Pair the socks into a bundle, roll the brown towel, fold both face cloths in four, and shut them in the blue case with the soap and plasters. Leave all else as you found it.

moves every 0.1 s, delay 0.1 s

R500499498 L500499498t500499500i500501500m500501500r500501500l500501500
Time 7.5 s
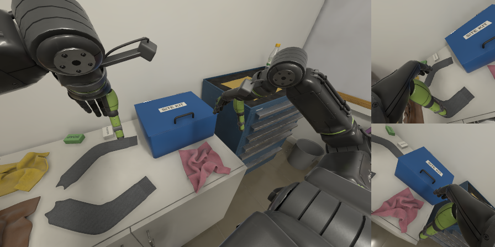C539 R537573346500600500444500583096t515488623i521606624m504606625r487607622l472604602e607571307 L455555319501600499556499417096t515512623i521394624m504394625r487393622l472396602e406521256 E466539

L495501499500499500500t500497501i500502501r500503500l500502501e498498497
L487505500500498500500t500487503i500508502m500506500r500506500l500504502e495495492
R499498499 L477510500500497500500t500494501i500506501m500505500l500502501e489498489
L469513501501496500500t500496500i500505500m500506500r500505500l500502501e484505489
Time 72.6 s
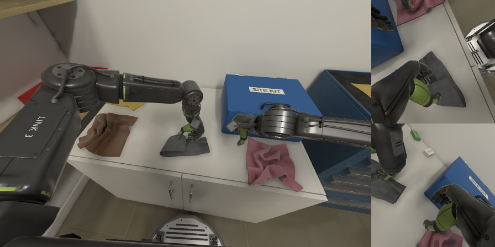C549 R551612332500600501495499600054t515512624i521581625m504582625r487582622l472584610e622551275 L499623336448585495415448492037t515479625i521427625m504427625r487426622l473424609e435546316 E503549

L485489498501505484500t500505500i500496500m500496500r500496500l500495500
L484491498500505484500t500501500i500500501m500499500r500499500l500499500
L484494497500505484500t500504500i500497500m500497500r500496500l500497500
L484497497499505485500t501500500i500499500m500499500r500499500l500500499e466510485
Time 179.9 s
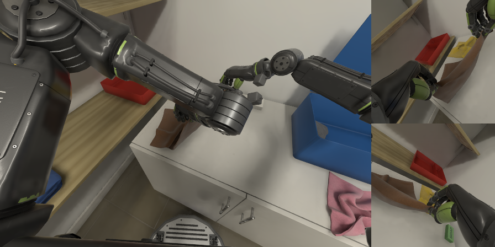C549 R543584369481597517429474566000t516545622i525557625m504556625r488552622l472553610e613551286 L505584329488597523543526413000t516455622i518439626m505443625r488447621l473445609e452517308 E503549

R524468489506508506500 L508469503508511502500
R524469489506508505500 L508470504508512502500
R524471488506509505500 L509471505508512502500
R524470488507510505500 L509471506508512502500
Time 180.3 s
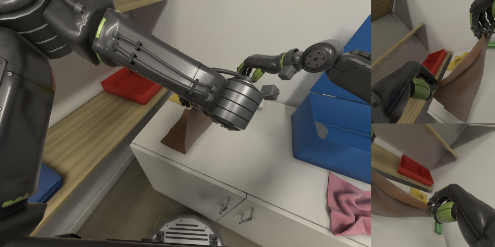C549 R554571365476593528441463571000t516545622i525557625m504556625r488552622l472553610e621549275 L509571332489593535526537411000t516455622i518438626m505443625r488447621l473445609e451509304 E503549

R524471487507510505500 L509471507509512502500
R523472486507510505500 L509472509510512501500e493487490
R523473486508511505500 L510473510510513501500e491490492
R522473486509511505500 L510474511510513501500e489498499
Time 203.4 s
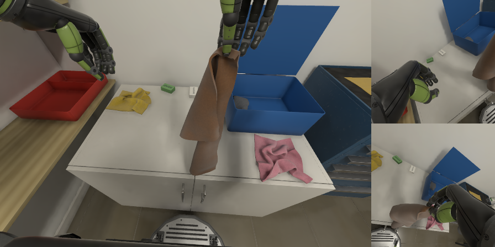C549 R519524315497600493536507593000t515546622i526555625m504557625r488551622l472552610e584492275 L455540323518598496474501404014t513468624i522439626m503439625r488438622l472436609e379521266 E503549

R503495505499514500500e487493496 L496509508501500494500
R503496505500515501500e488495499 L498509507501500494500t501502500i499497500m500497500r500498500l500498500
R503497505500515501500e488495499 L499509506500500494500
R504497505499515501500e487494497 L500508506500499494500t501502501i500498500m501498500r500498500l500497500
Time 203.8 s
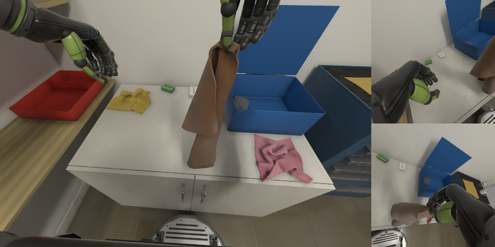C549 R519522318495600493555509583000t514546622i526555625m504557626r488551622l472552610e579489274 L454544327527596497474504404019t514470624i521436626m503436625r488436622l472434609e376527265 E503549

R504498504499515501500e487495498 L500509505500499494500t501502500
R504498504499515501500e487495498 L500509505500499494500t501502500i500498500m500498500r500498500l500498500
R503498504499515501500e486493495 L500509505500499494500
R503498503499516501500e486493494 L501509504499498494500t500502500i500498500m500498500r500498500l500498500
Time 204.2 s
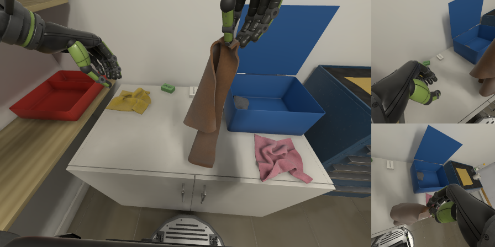C549 R520522321492599492572512568000t514546622i526555625m504557626r488551622l472552610e573486272 L454549330536593497476506403023t515472624i521434626m504434625r488434622l472432609e374531263 E503549

R504499502500517502500 L501509504499497494500
R504499502500517502500 L501509504499497493500t500502500i500498500m500498500r500498500l500498500
R505499503499517502500 L501509504498497493500
R504498503499517502500 L501509504498496493500t500502500i500498500m500498500r500498500l500498500
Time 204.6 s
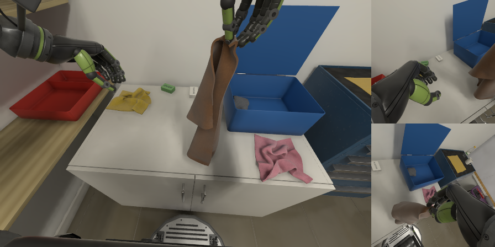C549 R521522322487599494587514548000t514546622i526555625m504557626r488551622l472552610e568485272 L454553332545589497480506402027t515474624i521432626m504432625r488432622l472430609e373535262 E503549

R504498502499516502500 L502510503498495493500
R504499502499516503500e491499501 L502510503498495493500t500502500i500498500m500498500r500498500l500498500
R504499502500516503500e490498498 L502510503498496493500
R504498502500515502500e490498497 L502510503498495493500t500502500i500498500m500498500r500498500l500498500
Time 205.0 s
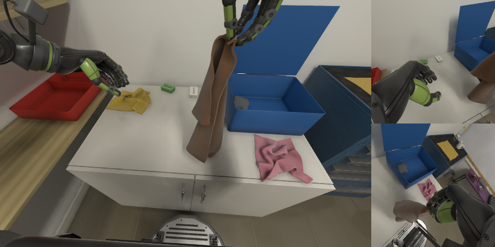C549 R522522324482598496595518525000t514546622i526555625m504558626r488551622l472552610e565485273 L455558334554584497487505401031t515476624i521430626m504430625r488429622l472427609e372538261 E503549

R504499503500514502500e490498497 L502511503498495493500t500502500
R504499504500513503500e490498498 L503512503498495493500t500503500i500498500m500498500r500498500l501498500
R505499504500512503500e491499498 L503513503498494492500
R505499504500511502500e492499499 L503513502498494492500t500503500i500498500m500498500r500498500l500497500
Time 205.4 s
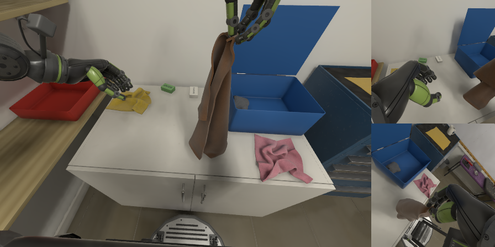C549 R523521326478598499597522504000t513546622i526554625m504558626r488551622l472552610e561484272 L456563336563577499495502400036t515479624i521428626m504428626r488427622l473425609e371541259 E503549

R505499504500509502500e493499501 L503514502498494492500r500498500l500498500
R504499505500508502500e494501502 L503515503499493492500t500503500i500497500m500497500r500497500l500497500
R504502506500508502500 L504516504500492491500
R505505508500507502500 L505518504501490491500t500503500i500496500m500497500r500497500l500497500
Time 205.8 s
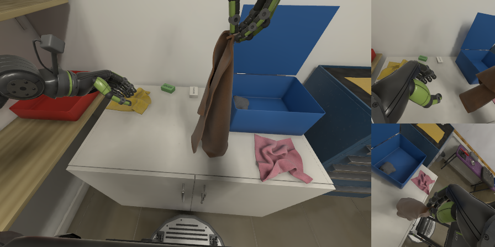C549 R524521329475597502596525491000t513546622i526554625m504558626r488551622l472552610e558484272 L457569338572569504506500400041t515481624i521425626m504425626r487424622l473422609e370544258 E503549

R506509510501506502500e506507512 L506520504502488491500m500498500
R506513511501506502500e508509514 L508521504503487490500t500504500i500497500m500496500r500496500l500496500
R506515511500505502500 L509522503503487490500
R505517513501505502500 L510523503503488489500t501504500i500497500m500496500r500496500l500496500
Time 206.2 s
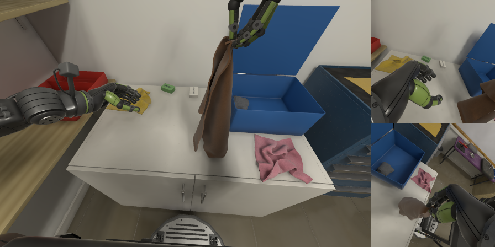C549 R526526334473596505594527482000t513546622i526554625m504558626r488551622l472552610e560487276 L460578341579558519523500403049t514485624i521421626m504421626r487421622l473419609e370547257 E503549

R505518514 L511523502503490489500l500498500
R505520516500502501500 L513524501504493489500t500503500i500497500m500497500r500497500l500497500
R504522519 L514525500504496489500t500502500
R503523520e501517520 L514525500504498490500t500502500i500497500m500498500r500498500l500498500
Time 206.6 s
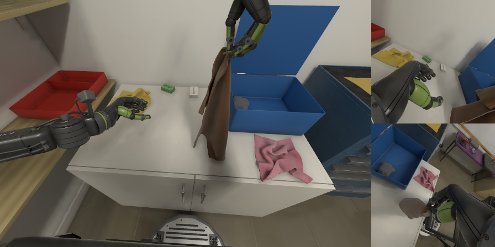C549 R528535341471596506593529477000t513546622i526554625m504558626r488551622l472552610e561490282 L465589342584544531535500406056t515488624i521418626m504417626r487417622l472415609e371553263 E503549

R502520517e501517518 L514521499503500492500e506524510
R502517515e498513513 L513517498503500494500e505529505
R501515512 L510515497502500495500t500501500r500499500e505531500
R501512510 L508512497502500496500e504528497
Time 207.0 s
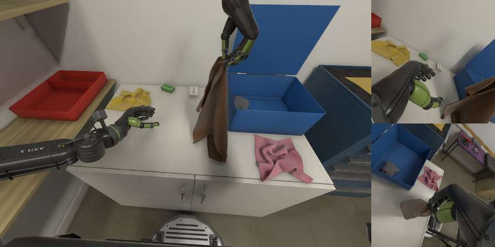C549 R528544349471596506593529477000t513546622i526554625m504558626r488551622l472552610e561497288 L470598342588533533535500406059t515490624i521416626m504416626r487416622l472413609e373563267 E503549

R502508506 L506508498501500497500e503520497
R502503502 L503503499
hold
hold
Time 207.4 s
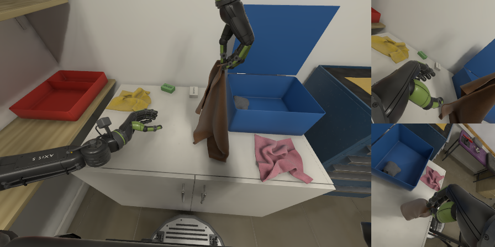C549 R528547352471596507593529477000t513546622i526554625m504558626r488551622l472552610e560499291 L472601341589530534535500406059t515490624i521416626m504416626r487415622l472413609e375571266 E503549

hold
hold
hold
R501499499
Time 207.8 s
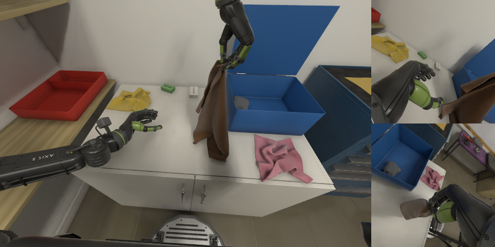C549 R528547352471596507593529477000t513546622i526554625m504558626r488551622l472552610e560499291 L472601341589530534535500406059t515490624i521416626m504416626r487415622l472413609e375571266 E503549

hold
hold
hold
hold
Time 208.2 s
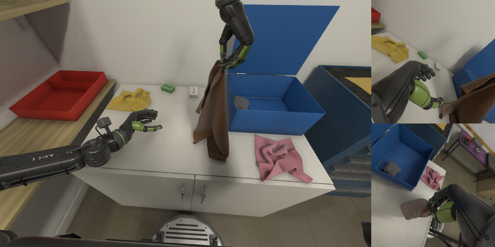C549 R528547352471596507593529477000t513546622i526554625m504558626r488551622l472552610e560499291 L472601341589530534535500406059t515490624i521416626m504416626r487415622l472413609e375571266 E503549

hold
hold
hold
hold
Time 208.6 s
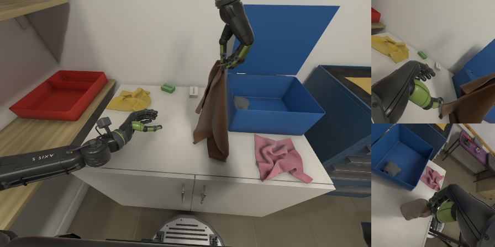C549 R528547352471596507593529477000t513546622i526554625m504558626r488551622l472552610e560499291 L472601341589530534535500406059t515490624i521416626m504416626r487415622l472413609e375571266 E503549

hold
hold
hold
hold
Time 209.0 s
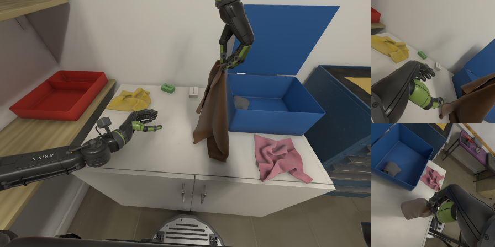C549 R528547352471596507593529477000t513546622i526554625m504558626r488551622l472552610e560499291 L472601341589530534535500406059t515490624i521416626m504416626r487415622l472413609e375571266 E503549

hold
hold
hold
hold
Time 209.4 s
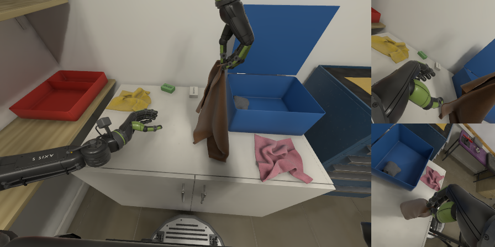C549 R528547352471596507593529477000t513546622i526554625m504558626r488551622l472552610e560499291 L472601341589530534535500406059t515490624i521416626m504416626r487415622l472413609e375571266 E503549

hold
hold
hold
hold
hold
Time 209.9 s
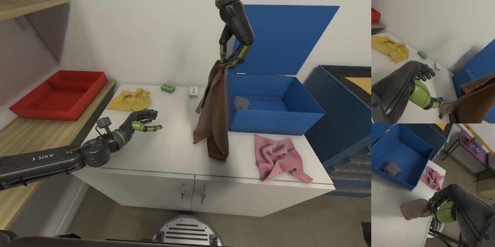C549 R528547352471596507593529477000t513546622i526554625m504558626r488551622l472552610e560499291 L472601341589530534535500406059t515490624i521416626m504416626r487415622l472413609e375571266 E503549

hold
hold
L506499503500502499500
L513498507501505498500t500499500i500499500m500501500r500501500l500501500e506511507
L520497512501508496500i500501500e510519510
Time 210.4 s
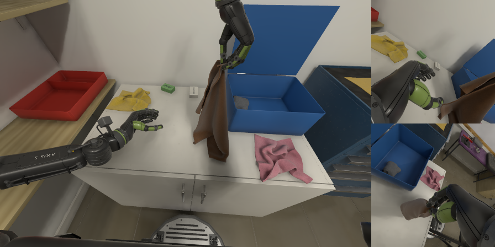C549 R528547352471596507593529477000t513546622i526554625m504558626r488551622l472552610e560499291 L473601342590529532533499406059t515490624i521416626m504416626r487415622l472413609e375572267 E503549

L524497515501510495500i500499500l500501500e514523513
L527497518501511495500t500495500i500501500m500501500r500501500e517522517
L529497519501512495500t500499500i500502500r500501500l500501500e520520521
L530496520501512495500t500496500i500502500m500502500r500501500e523517524
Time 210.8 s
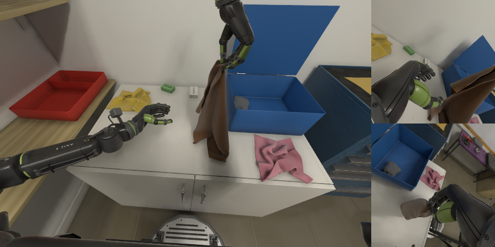C549 R528547352471596507593529477000t513546622i526554625m504558626r488551622l472552610e560499291 L484600349596521517518499402056t515488624i521416626m504417626r487416622l472415609e381581272 E503549

L530496519501512494500t500501500i500502500m500501500r500501500l500501500e524513526
L528496517501511495500r500501500e523507525
L524497515501509496500t500501500r500501500
L518496511501507497500
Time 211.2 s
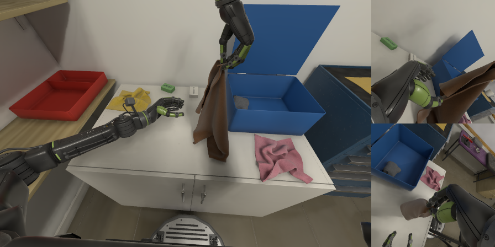C549 R528547352471596507593529477000t513546622i526554625m504558626r488551622l472552610e560499291 L496598357599513500500500400054t515488624i521418626m504418626r487417622l472416609e391586283 E503549

L513498507500505498500
L507498503
hold
L501499498500500500500
